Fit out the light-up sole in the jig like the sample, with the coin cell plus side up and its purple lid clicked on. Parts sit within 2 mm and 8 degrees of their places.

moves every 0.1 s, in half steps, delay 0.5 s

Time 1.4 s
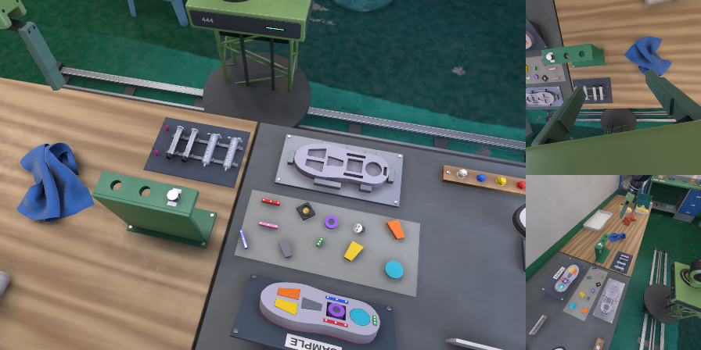C565 R405602335504596471401506508104e449483442

hold
B500498503
B500494512
B500488525
B500481538
B499475549
B497470558
B496466566
B495463572
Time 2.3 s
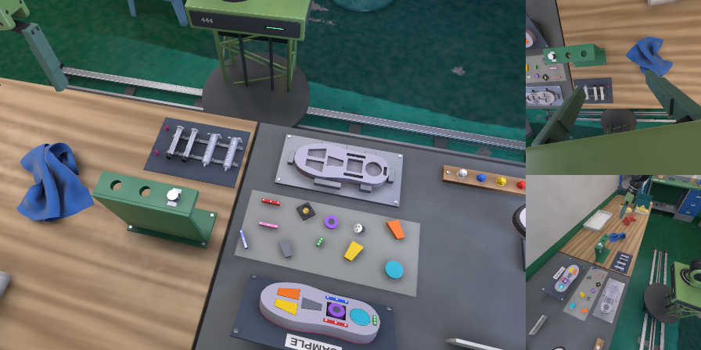C565 R408601333505596471400506505104e449483442

B492461576
B489461577
B487462577
B486464574
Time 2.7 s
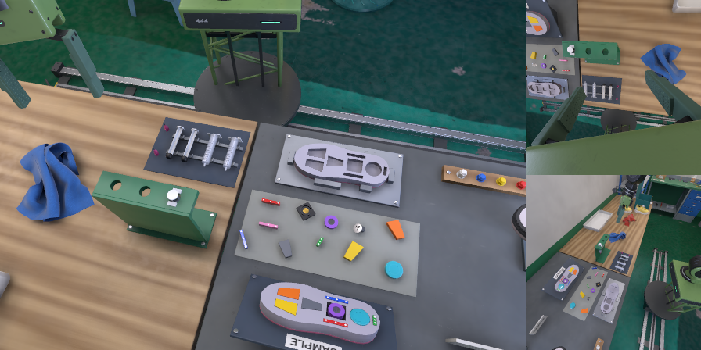C565 R424601328509596473401506490104e448483441

B485468570
B484472563
B486476554
B488481544
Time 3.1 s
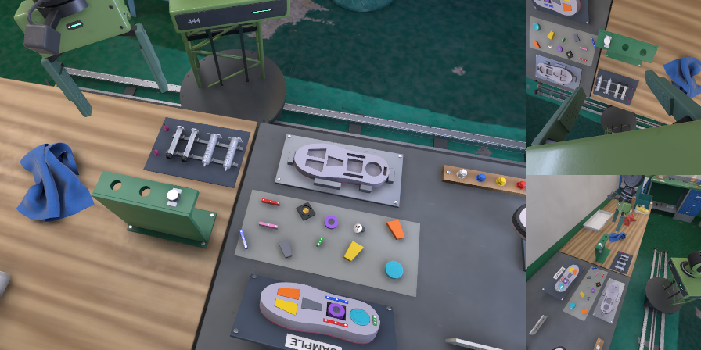C565 R449601327515596475406506468104e447483443

B490487533
B494493521
B497497509
hold
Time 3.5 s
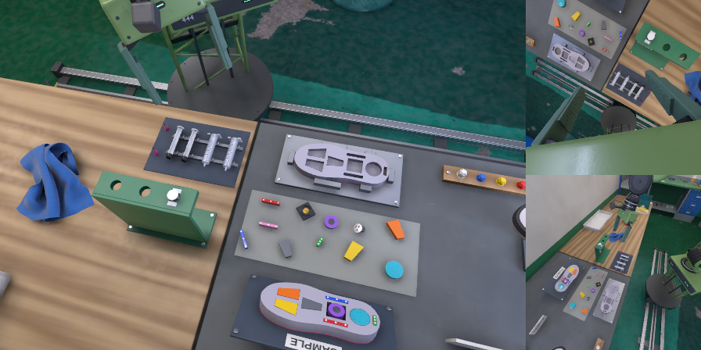C565 R472601335519596479414506449104e446483447

hold
hold
hold
hold
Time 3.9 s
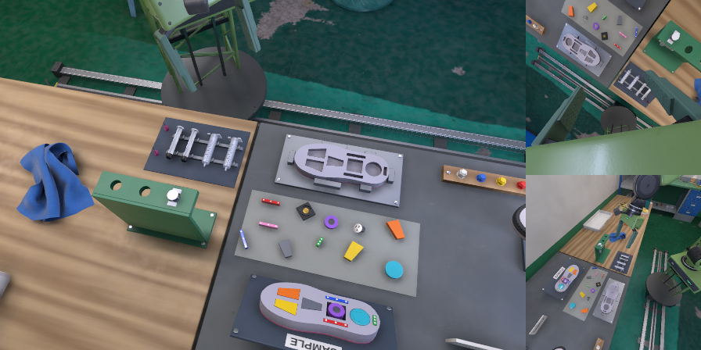C565 R481601340521596481419506442104e446483451

R525512493496496499500
R552526486493494496500
R573548479490488493500
R580560475484484489500
R584570475482482489500
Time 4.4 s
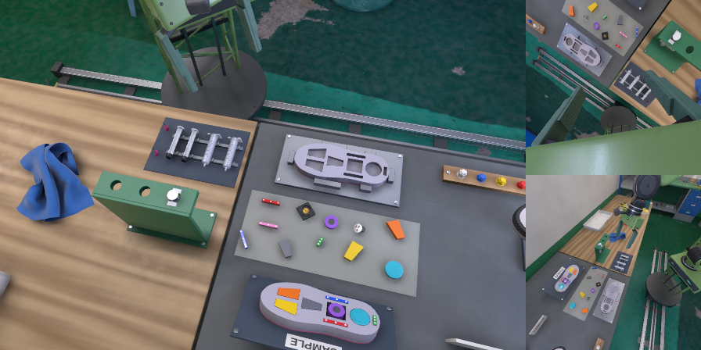C565 R481601340521596481419506442104e446483451

R583572478482482489500
R573568479484484489500
R564560481487486488500
R557556483487486488500
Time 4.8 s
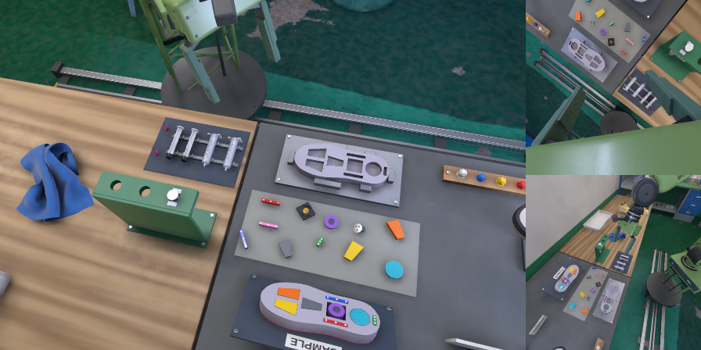C565 R491607338525594477422506438104e449485446

R554554487488486490500
R551552488490488491500
R550552487490490491500
R550556485490490491500
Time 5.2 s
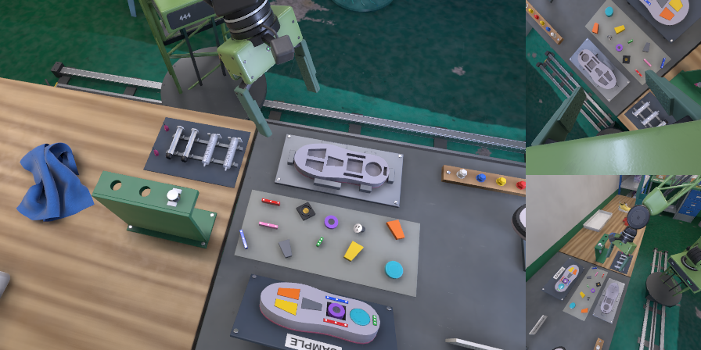C565 R508622333535589470431503428104e457491435

R552558486493488490500
R552560486493488490500
R552564486492490491500
R543554489495494494500
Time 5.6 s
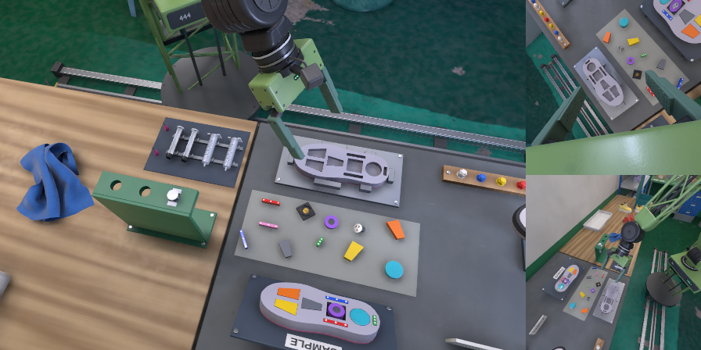C565 R520633329545583467439502421104e463497425

R525536493
R511516499499498498500
R506508500
R502504501
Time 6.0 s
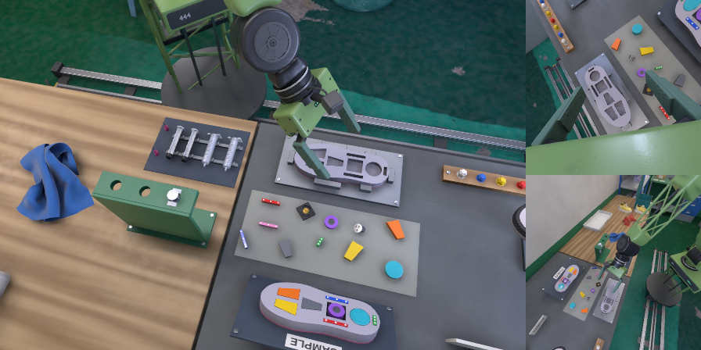C565 R531646326553578466445501416104e471505413

hold
hold
hold
hold
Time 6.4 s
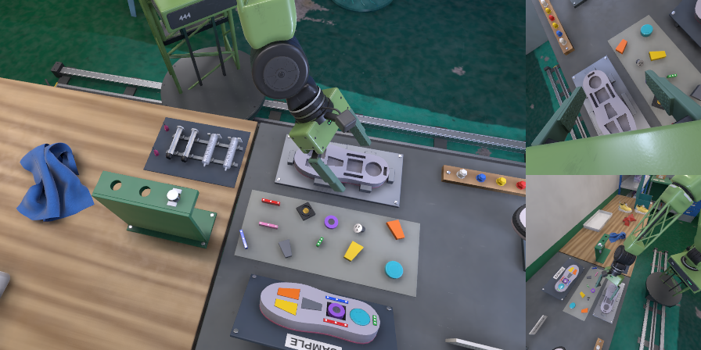C565 R537655325556575466448500415104e476511406

R511500478498500499460
R522500454497500497460
R532502432496500493460
R536502419495500490460
R540506414493500488468
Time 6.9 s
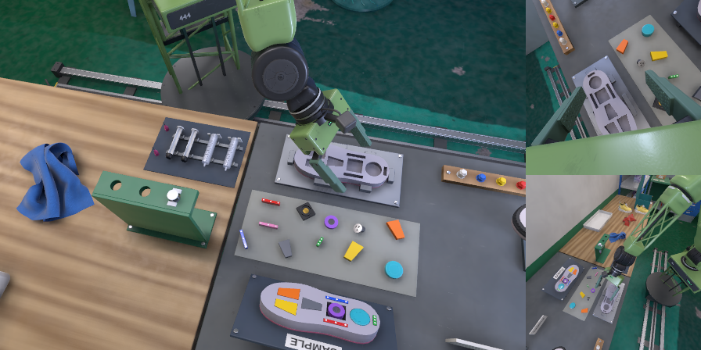C565 R537655325556575466448500415104e476512406

R542508414491502487500
R542512414491502487500
R542516414491500487500
R539526416491500487500
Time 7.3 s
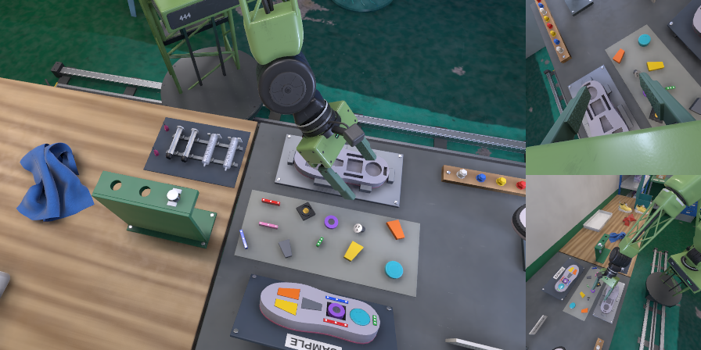C565 R541655316558573465448500415077e478515401

R535532423491500487500
R529544436493500490500
R522550452495502490500
R512542472
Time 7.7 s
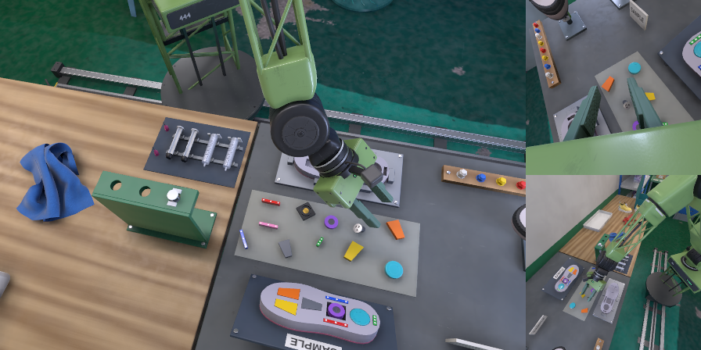C565 R550657298564566461448500415045e481526390

R504526487
R501512496
R501508498
hold
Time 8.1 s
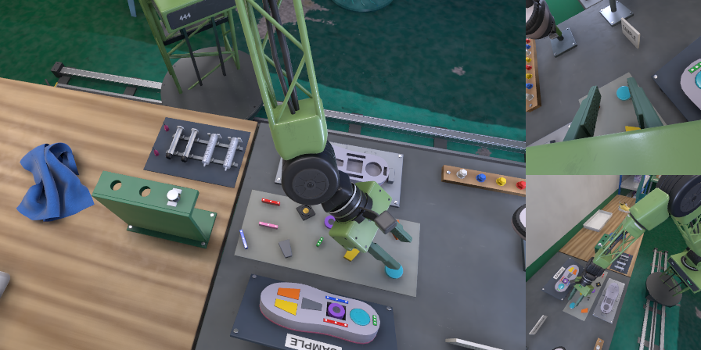C565 R557664281569558458448500414045e485540378

hold
hold
hold
hold
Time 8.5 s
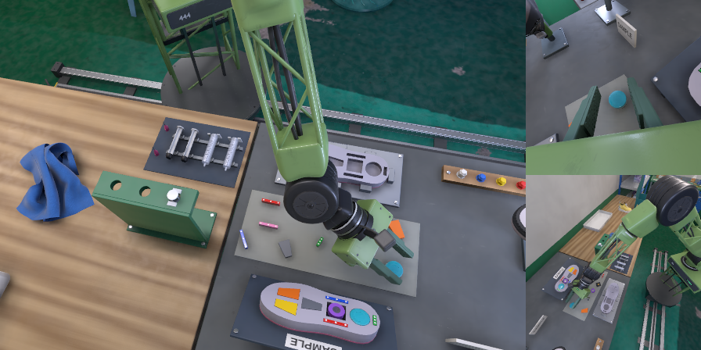C565 R559671277570556456448500415045e486546374

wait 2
R500514500
R501526502
R502530501
R500522500
R500516500
R500510500
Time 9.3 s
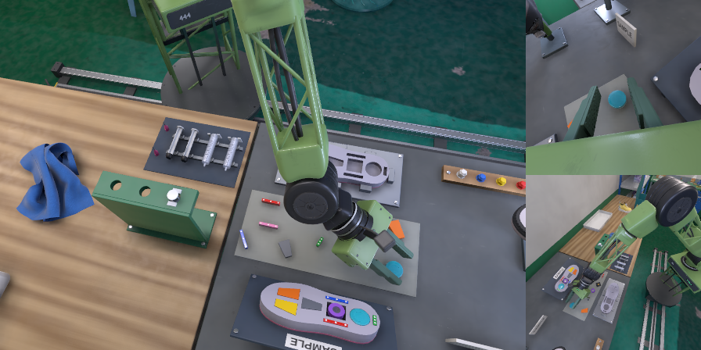C565 R559672277570556456447500415045e487547373

R500504500
hold
hold
R500500500500498500484
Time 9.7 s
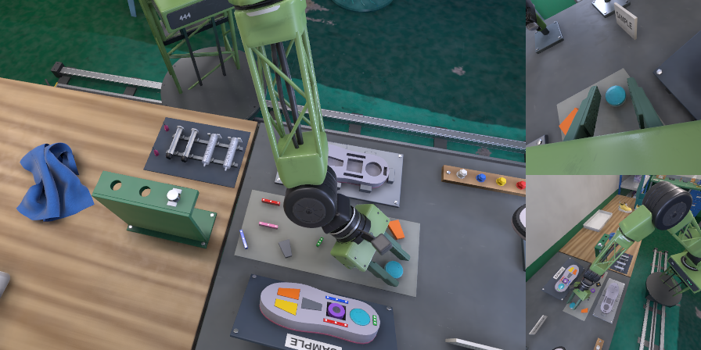C565 R559677277570556456447500415045e487550371

hold
hold
hold
R500500500500500500495
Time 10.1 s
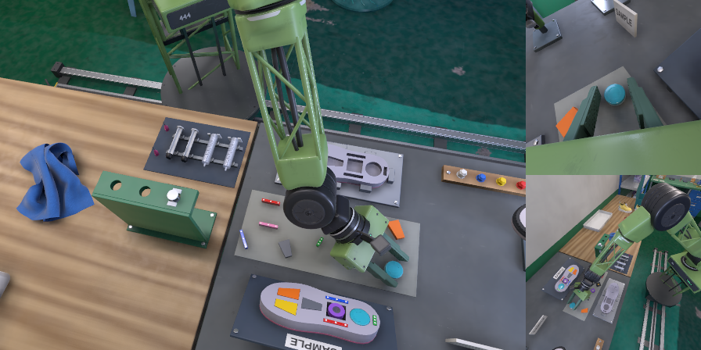C565 R559678277570556456447500415045e488551371

hold
hold
hold
R500484500
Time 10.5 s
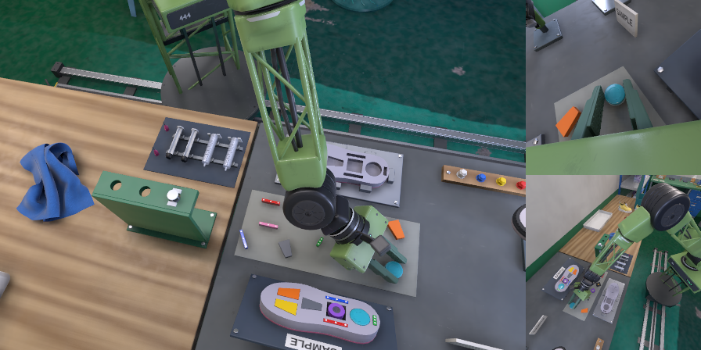C565 R559678277571556457448500414032e487551371

R500468506
R497460532
R495466561
R494472584
R493480596500500500500
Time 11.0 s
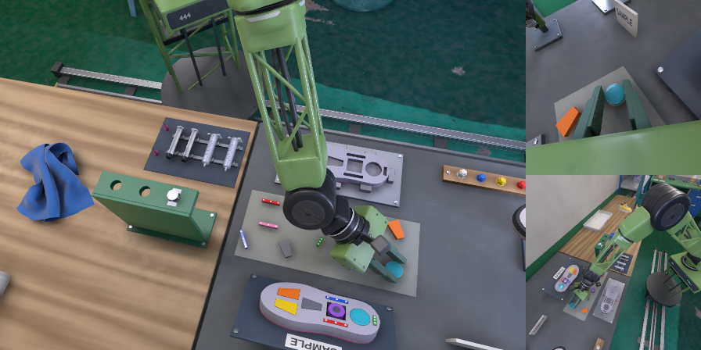C565 R559677277571556457448500414031e487551371

R492488600
R491492602
R493498602
R493500602
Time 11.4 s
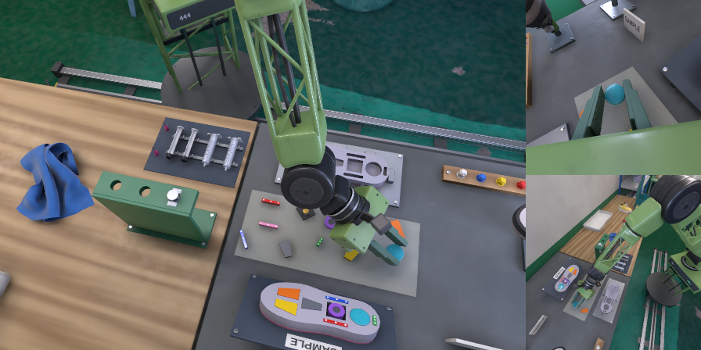C565 R558670286571556457448500415031e487543376

R494504594
R493508581
R496510557
R499508533
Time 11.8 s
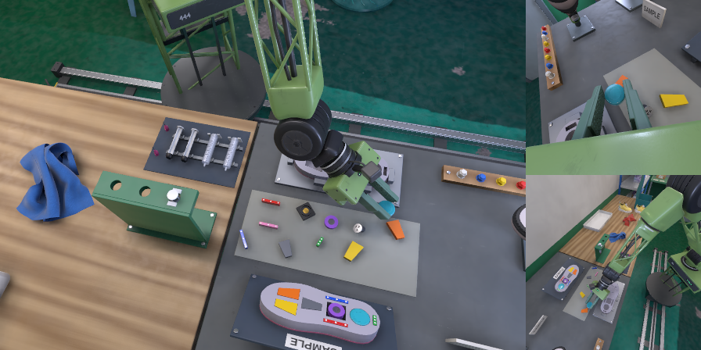C565 R557667308571555456448499415031e487532386

R498506514
R501506504
R500502500
hold
